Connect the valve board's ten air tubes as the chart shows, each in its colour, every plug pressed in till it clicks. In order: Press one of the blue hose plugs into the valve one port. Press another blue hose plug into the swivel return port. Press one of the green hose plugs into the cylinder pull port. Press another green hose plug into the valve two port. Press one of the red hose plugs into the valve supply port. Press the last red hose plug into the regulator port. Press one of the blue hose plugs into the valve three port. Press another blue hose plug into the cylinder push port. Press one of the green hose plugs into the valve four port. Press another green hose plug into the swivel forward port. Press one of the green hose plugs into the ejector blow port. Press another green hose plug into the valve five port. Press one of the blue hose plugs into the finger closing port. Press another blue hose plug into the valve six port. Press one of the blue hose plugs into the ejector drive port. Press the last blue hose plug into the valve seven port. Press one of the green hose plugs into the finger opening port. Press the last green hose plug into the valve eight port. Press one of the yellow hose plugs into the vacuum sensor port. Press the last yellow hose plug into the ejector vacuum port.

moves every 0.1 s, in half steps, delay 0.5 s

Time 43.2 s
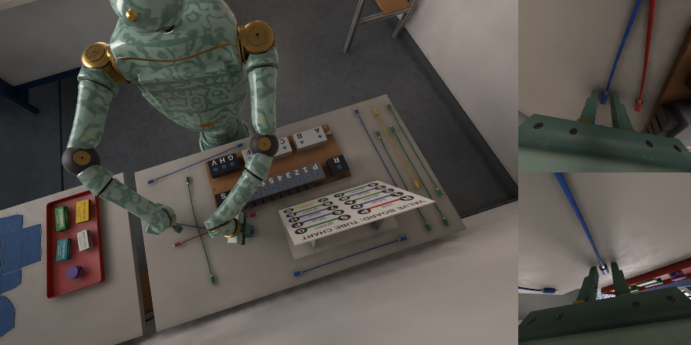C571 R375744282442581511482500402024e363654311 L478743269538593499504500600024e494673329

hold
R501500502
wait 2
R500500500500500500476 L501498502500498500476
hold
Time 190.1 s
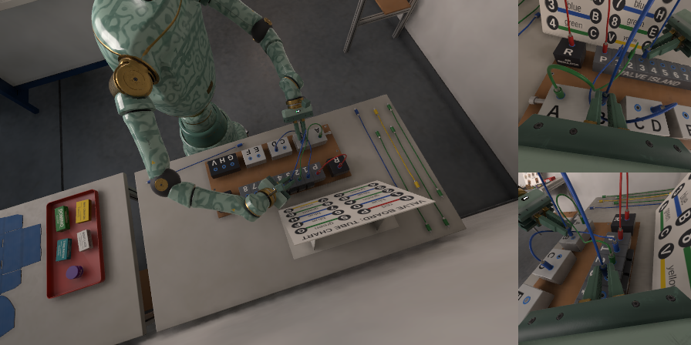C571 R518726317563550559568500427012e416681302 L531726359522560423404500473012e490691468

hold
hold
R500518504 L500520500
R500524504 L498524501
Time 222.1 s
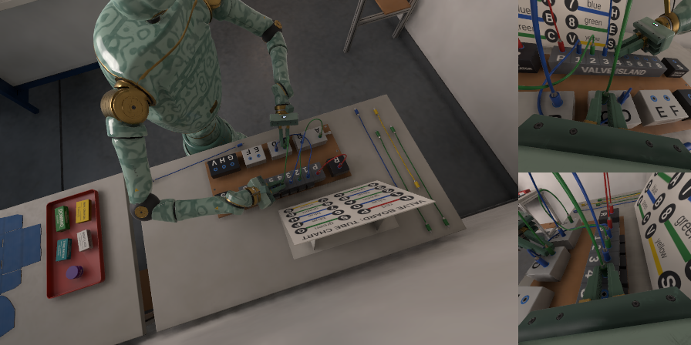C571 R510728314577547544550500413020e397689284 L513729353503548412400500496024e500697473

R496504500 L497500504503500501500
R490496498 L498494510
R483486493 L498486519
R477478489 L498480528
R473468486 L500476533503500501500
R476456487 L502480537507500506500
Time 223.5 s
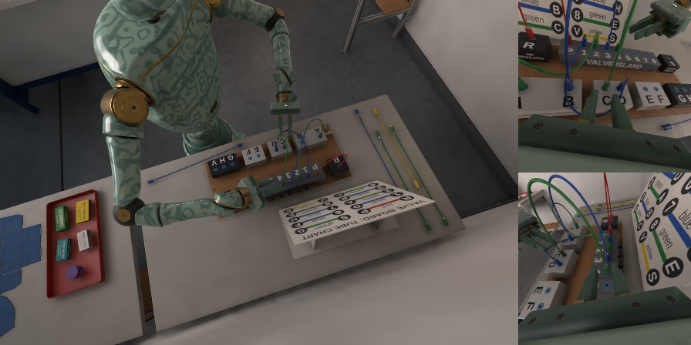C571 R502712309576548543550500413024e388676277 L514724365498559420401490495024e505687481

R472418493 L520510552551492524500
R471428494 L520506552553490523500
R468442493502500499500 L520506552553488519500
R465458492 L521506554554488516500
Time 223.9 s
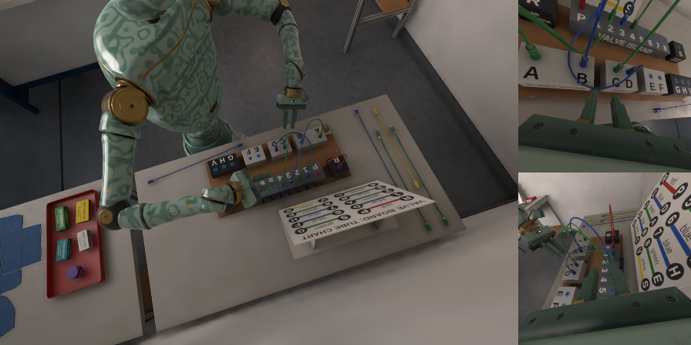C571 R498691308576548543550500413024e384666273 L518726375487579440405473486024e511678478

R465470492 L522506556555488514500
R467482491 L523504553556488511500
R465490492 L524502555557488508500
R463496491 L524502555558490506500
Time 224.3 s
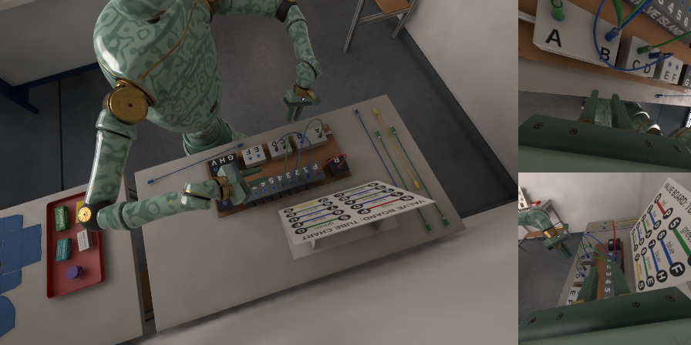C571 R492674307576548543550500413024e378656272 L522728386474592470412465468024e516669471

R463498493 L523500553557490504500
R468498493 L521500545550492503500
R475498494 L517500536542494500500
R482498495 L513500527530496497500
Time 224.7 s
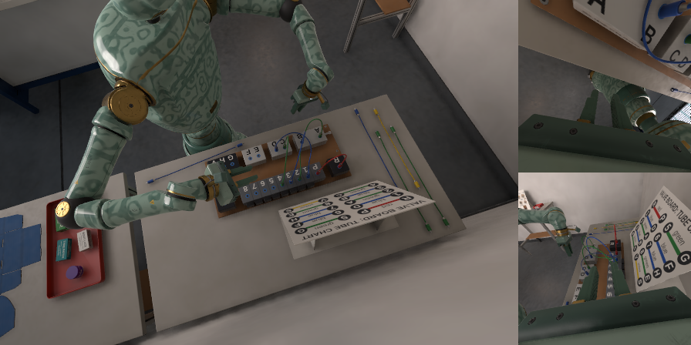C571 R485669305576548543549500413024e370647274 L526729397465594504420473447024e519662459

R488498499 L508498516517498499500
R494500501 L503498507508500498500
hold
hold
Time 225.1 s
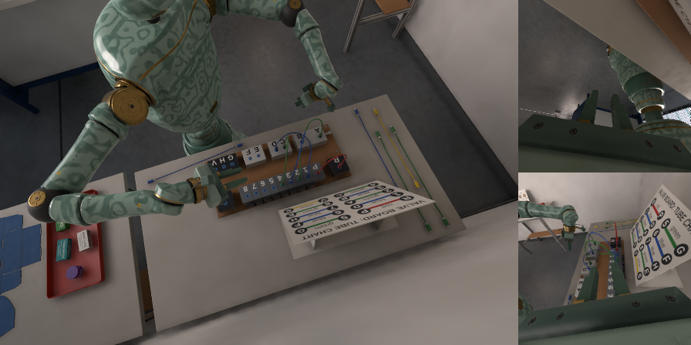C571 R478669303576548543549500413024e363636277 L531730408460585536425492435024e519658446

hold
hold
B502502499
B504504497
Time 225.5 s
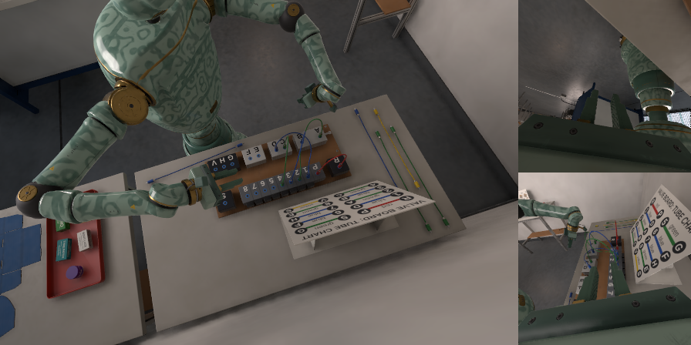C571 R476669303576548544550500413024e362635278 L532729411460580544426500433024e519657443

B506506495
B508508494
B510510493
B513511491
B515514489
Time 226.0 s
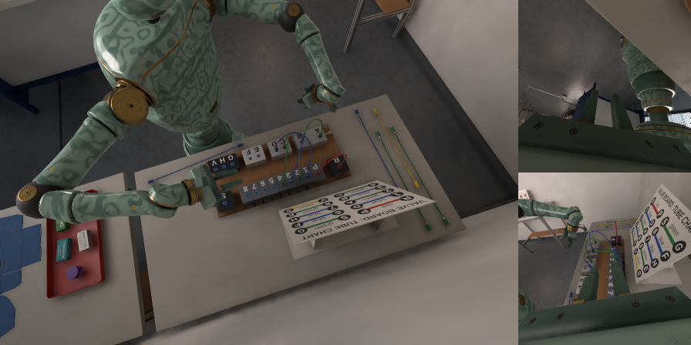C571 R476669303576548543549500413024e362635278 L533729411461580545426501433024e520657443

B517516488
B519518486
B521519485
L500500500 B522521484
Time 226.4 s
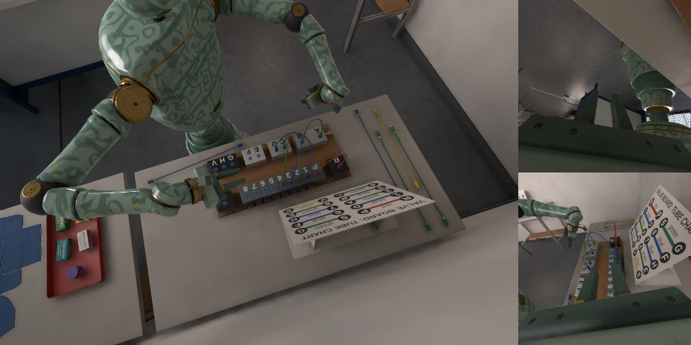C571 R479669303577548542548500412024e365635281 L538729410462580545424501435024e526657442

B524522483
B525523482
B526524481
B527525480
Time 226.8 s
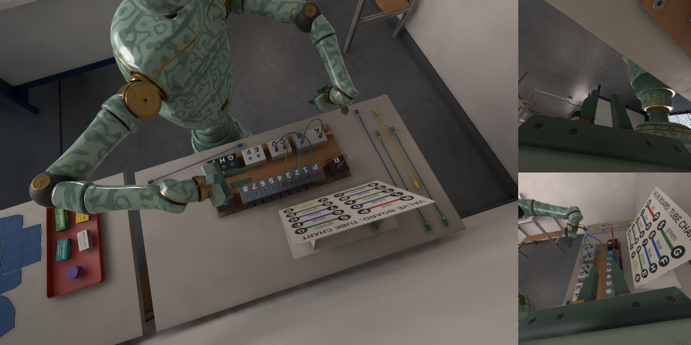C571 R484669304579548539544500410024e370635286 L547729408463580547422501438024e537657441

B529527479
B529527479
B530528479
B530528479
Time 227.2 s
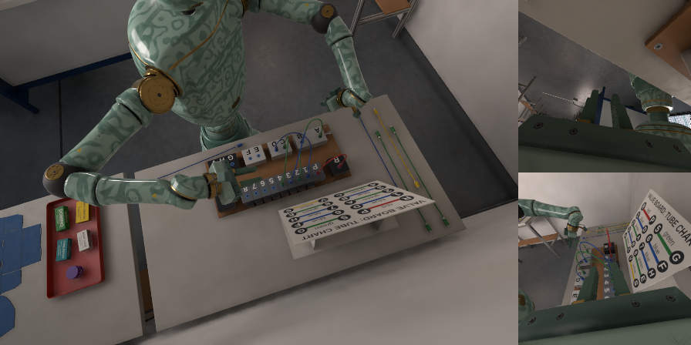C571 R492669304580548535540500408024e377635293 L560730405466580549419501442024e552658438

B531528478
B531527478
B530528478
B529527479
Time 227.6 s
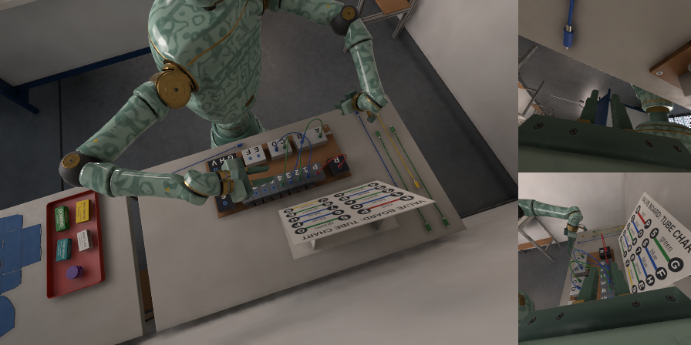C571 R501669304582548530534500406024e386635300 L576730401469580551415501447024e570658434

B529527479
B529527479
B528526480
B527525481
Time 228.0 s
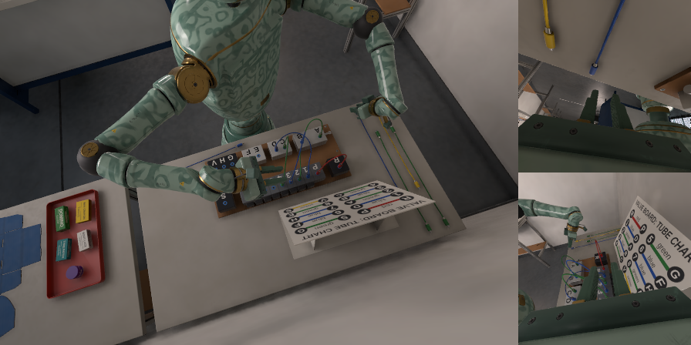C571 R511669303584548525528500404024e396635306 L592729395472580552412501452024e588658429

B525523482
R498498501 B524522483
B523521484
B521520485
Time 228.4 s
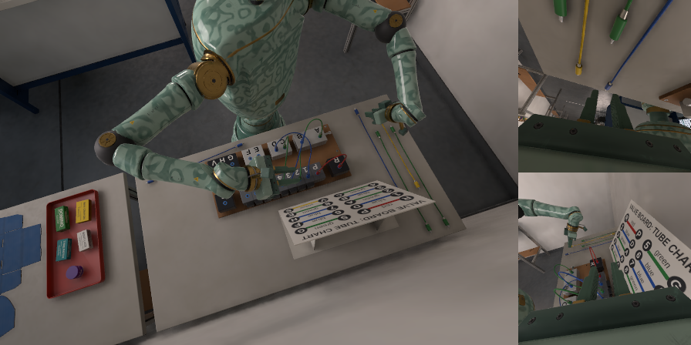C571 R520669302586548519522500402024e405635312 L606729389475580554409501458024e604658423

B519518486
B517516487
B515514489
B513512490
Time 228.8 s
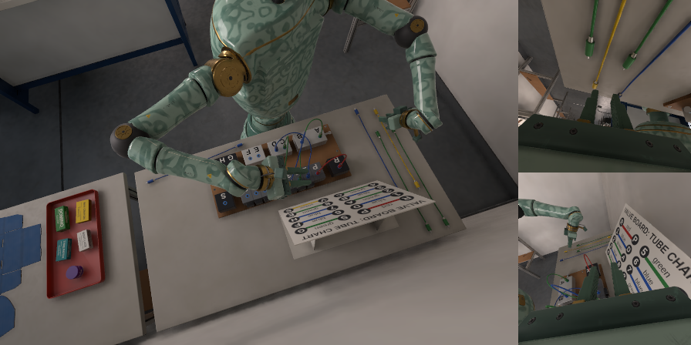C571 R528669301586548515517500401024e414635317 L618729382478580555407501463024e618658417

B511510492
B509508494
B507507495
B504504497
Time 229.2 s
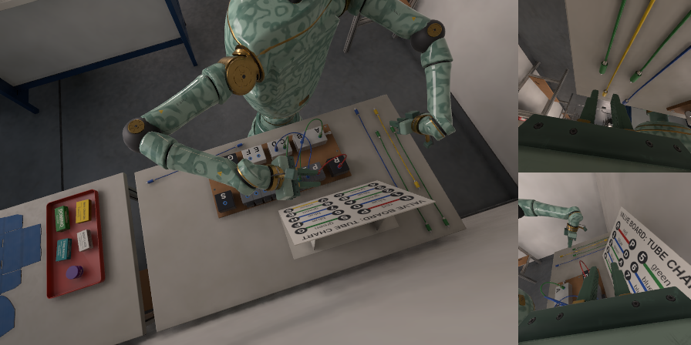C571 R534669299587548511513500401024e420635320 L627730377481580556406501467024e628658412

B502502499
hold
hold
hold
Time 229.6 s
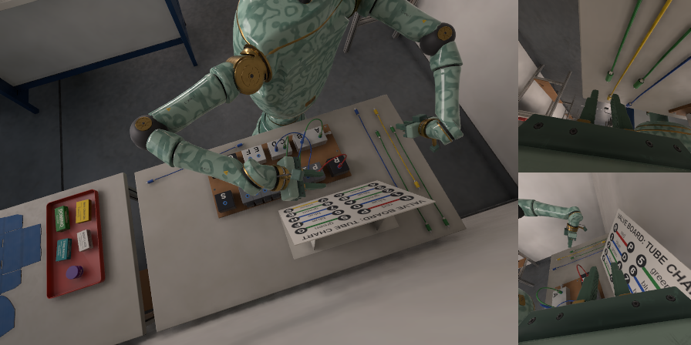C571 R537669298587548509510500401024e423635321 L632729374482580557405501469024e633658409

L496500500
L491498500
L489498501498502501500
L489498501
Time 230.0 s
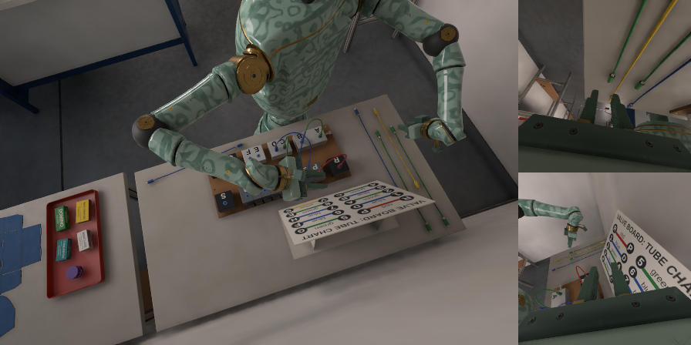C571 R538669298587548509510500401024e423635321 L633729374482580557405501469024e634658409

L490500502498502501500
L492500502
hold
L498498501
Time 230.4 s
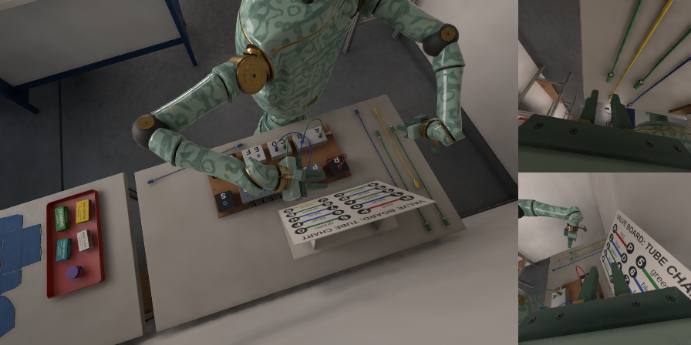C571 R538669298587548509510500401024e423635321 L632729374482581556405500470024e634657409

L498498501
hold
L498500501
L499506503
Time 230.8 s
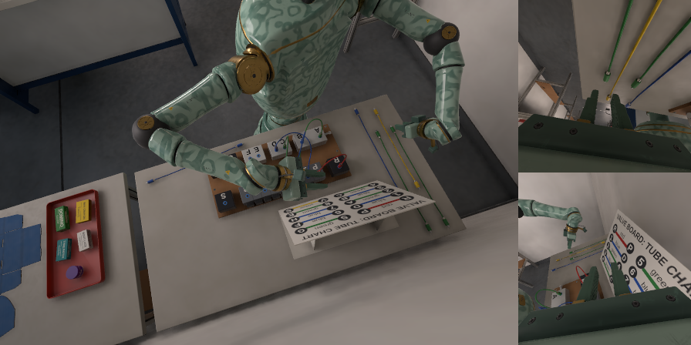C571 R538669298587548509510500401024e423635321 L630729374482581556404500470024e634657410

L501514506
L502526513
L501536515
L500540513
L500538509
L498532505
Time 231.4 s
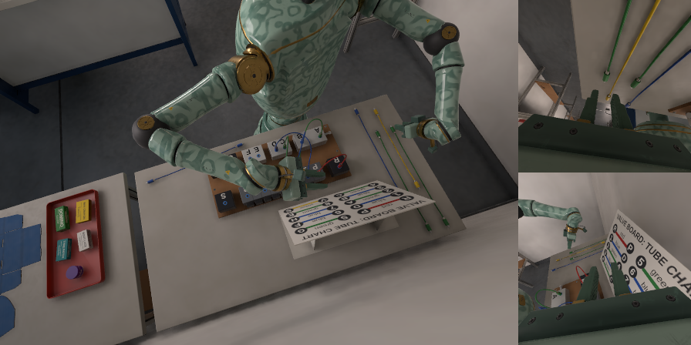C571 R538669298587548509510500401024e423635321 L630730374482581556404500470024e634658410

L498526501
L500520500
L500514500
hold
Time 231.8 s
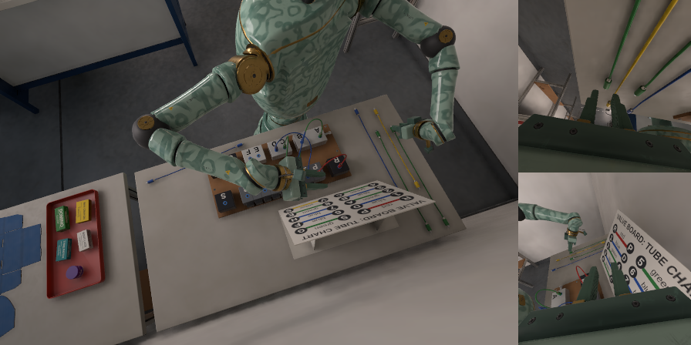C571 R538669298587548509510500401024e423635321 L630738377482581556405500470024e634663411

L500504500500500500500
hold
hold
L500502500500500500476
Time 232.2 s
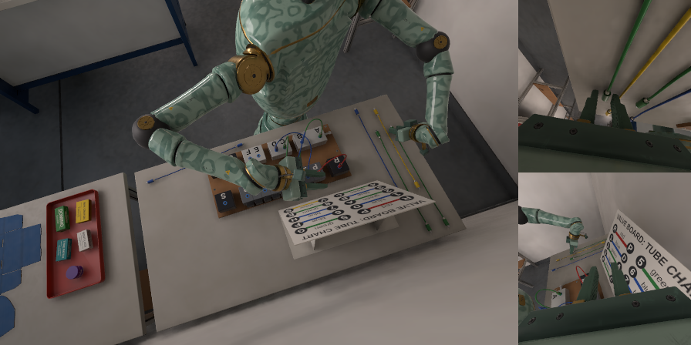C571 R538669298587548509510500401024e423635321 L630743377482581556405500470024e632666410

L500498500
hold
hold
hold
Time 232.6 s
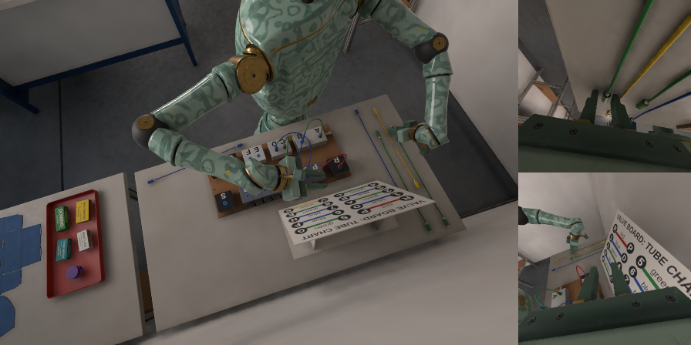C571 R538669298587548509510500401024e423635321 L630743377482581556405500470024e632666410

hold
hold
hold
hold
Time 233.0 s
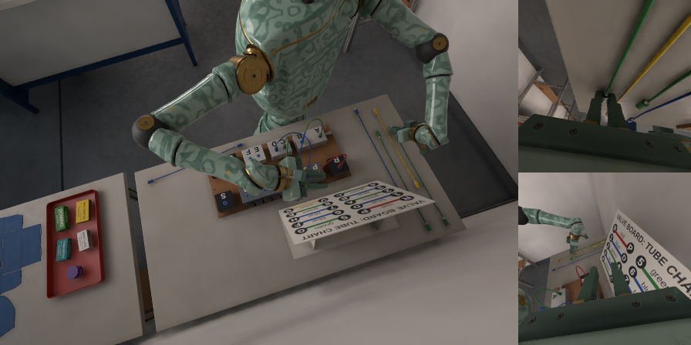C571 R538669298587548509510500401024e423635321 L630743377482581557405500470012e632666410

L499492503
L499486503
R504498503499498498500 L501476502
R512500503498494496500 L499470503
